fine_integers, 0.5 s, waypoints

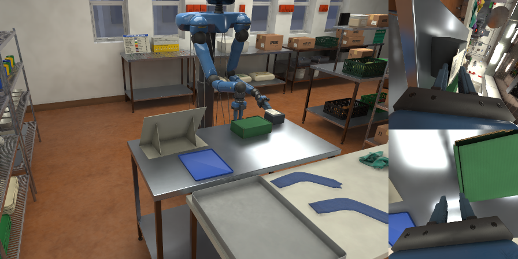R 626 -228 143, -1 0 -100, 10 99 0, 30. L 485 220 79, 93 -13 -34, 34 -4 94, 27. Base. Camera 2049 -1478 927, -77 48 -42, 53 85 2
62610,-22845,14284,-1593,-31319,47,3037,48515,21987,7896,15367,13449,9350,2690,0,0,0

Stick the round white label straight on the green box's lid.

62515,-22880,14359,-1598,-31328,40,3037,48419,21965,7972,15371,13444,9348,2690,9,-11,-1
